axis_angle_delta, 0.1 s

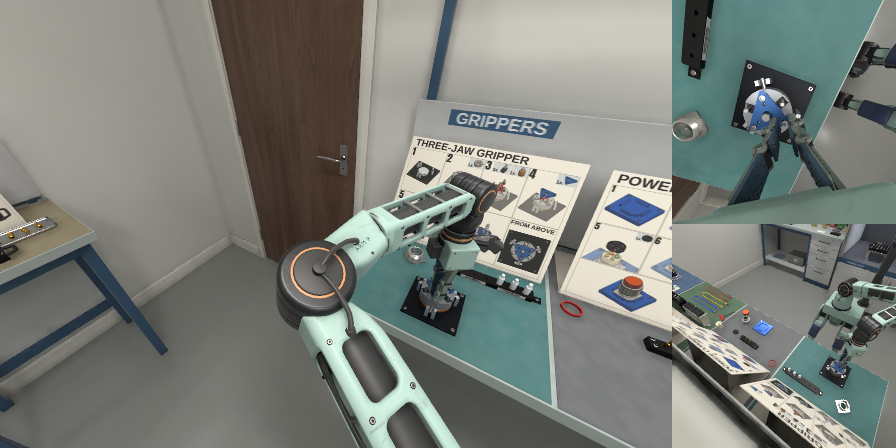R 492 176 86, 1 -1 -100, -83 -55 -1, 15. Base. Camera -5 179 605, 70 41 -59, 51 -86 0

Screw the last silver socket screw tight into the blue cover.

position: 0.0 0.0 0.1; rotation: -0.01 0.02 1.00 26.5; gripper: 1.5
base: 0.0 0.0 0.0
